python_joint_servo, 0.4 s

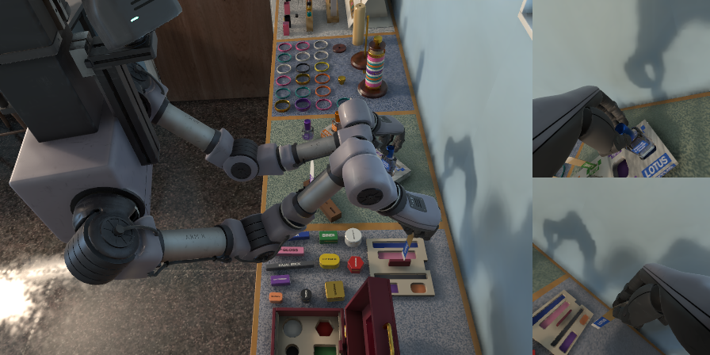R joints 44 -17 97 -22 -101 0, 617 -184 299, 4 -2 -100, 100 -9 4, 0, tips 15 41 124, 21 51 126, 5 52 125, -12 43 56, -28 40 50. L joints 40 -14 64 -29 -66 28, 707 185 136, 11 1 -99, -94 -34 -10, 14, tips 14 -32 125, 22 -60 126, 5 -62 125, -11 -54 122, -30 -55 110. Torso joints 461. Base. Camera 331 -636 1083, 0 64 -77, 99 -13 -11
right.servo_j([0.766, -0.301, 1.692, -0.380, -1.762, 0.007])
right.gripper.move(0.000)
right.move_thumb(0.015, 0.041, 0.124)
right.move_index(0.021, 0.051, 0.126)
right.move_middle(0.005, 0.052, 0.125)
right.move_ring(-0.012, 0.043, 0.056)
right.move_little(-0.028, 0.040, 0.050)
left.servo_j([0.704, -0.243, 1.120, -0.506, -1.149, 0.486])
left.gripper.move(0.014)
left.move_thumb(0.014, -0.032, 0.125)
left.move_index(0.022, -0.060, 0.126)
left.move_middle(0.005, -0.062, 0.125)
left.move_ring(-0.011, -0.054, 0.122)
left.move_little(-0.030, -0.055, 0.110)
torso.move(0.461)
base.move(0.000, 0.000, 0.000)

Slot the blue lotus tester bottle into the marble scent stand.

right.move_thumb(0.016, 0.054, 0.119)
right.move_index(0.020, 0.042, 0.122)
right.move_middle(0.005, 0.049, 0.124)
right.move_ring(-0.012, 0.042, 0.056)
right.move_little(-0.027, 0.039, 0.051)
left.servo_j([0.699, -0.235, 1.099, -0.495, -1.124, 0.481])
left.gripper.move(0.001)
left.move_thumb(0.018, -0.056, 0.116)
left.move_index(0.021, -0.045, 0.120)
left.move_middle(0.005, -0.053, 0.122)
left.move_little(-0.030, -0.056, 0.110)
